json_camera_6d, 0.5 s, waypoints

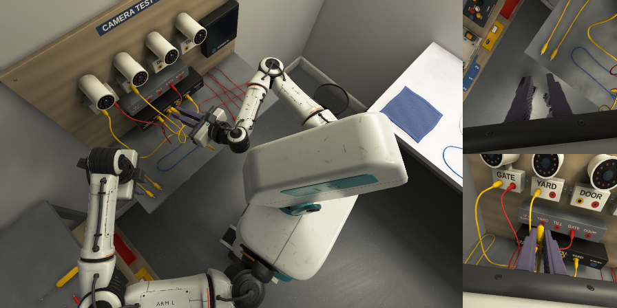R -183 -141 859, -79 -39 47, 56 -77 31, 12. L -286 104 798, -4 34 94, 1 -94 34, 26. Base. Camera 1038, 4 -34 -94
{"right": {"position": [-0.183, -0.141, 0.859], "rotation": [-0.243, -0.512, -0.824, 0.564, -0.766, 0.310], "gripper": 0.012}, "left": {"position": [-0.286, 0.104, 0.798], "rotation": [-0.999, -0.023, -0.038, 0.009, -0.940, 0.342], "gripper": 0.026}, "base": [0.000, 0.000, 0.000]}

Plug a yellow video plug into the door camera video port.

{"right": {"position": [-0.198, -0.249, 0.887], "rotation": [-0.206, -0.554, -0.807, 0.708, -0.653, 0.268], "gripper": 0.000}, "left": {"position": [-0.286, 0.104, 0.798], "rotation": [-0.999, -0.024, -0.038, 0.009, -0.940, 0.342], "gripper": 0.026}, "base": [0.000, 0.000, 0.000]}
